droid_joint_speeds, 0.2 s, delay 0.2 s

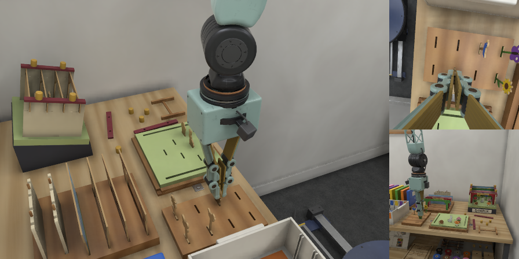R joints 20 51 120 -1 10 71, 644 -224 66, 0 0 -100, 100 0 0, 2. Torso joints 237. Base. Camera 921 273 639, -32 -74 -59, -92 40 1

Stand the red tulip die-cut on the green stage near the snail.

[0.01, -0.11, 0.02, 0.01, 0.10, -0.02, 1.00, 0.000, 0.000, 0.000, 0.00]
